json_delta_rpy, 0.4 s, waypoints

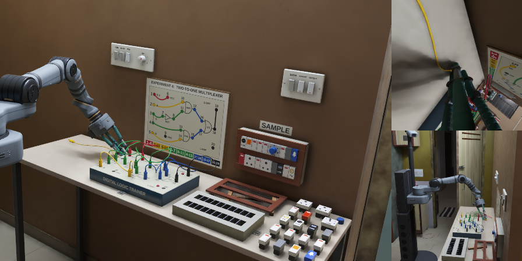R 739 -9 21, 30 -57 -76, 94 7 32, 22. Base. Camera -688 -1132 682, 84 46 -28, 49 -87 7

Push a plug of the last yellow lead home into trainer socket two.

{"arm": {"position": {"x": 0.9, "y": -0.4, "z": -2.0}, "rotation": {"roll": 0.1, "pitch": 0.0, "yaw": 0.1}, "grip": 0.20}}
